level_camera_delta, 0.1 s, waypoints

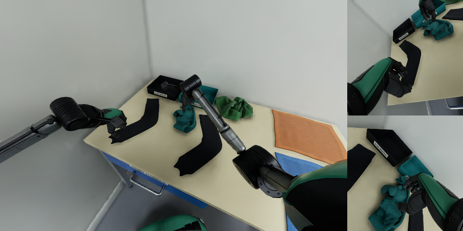R 70 440 508, 0 100 -1, 17 1 99, 45, tips 15 17 124, 21 77 125, 4 77 125, -12 77 122, -27 79 109. L -206 405 313, -1 100 2, -18 2 -98, 30, tips 15 -24 124, 21 -70 125, 4 -69 125, -12 -70 121, -28 -72 109. Base. Head -15 40. Camera 1331, 2 71 71, 100 -2 0

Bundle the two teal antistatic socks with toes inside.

R496500493498511500499t500500500i500500500r500500500l500500500 L500501500500501499499t499500500m500500500r500500500l500500500 B500500500
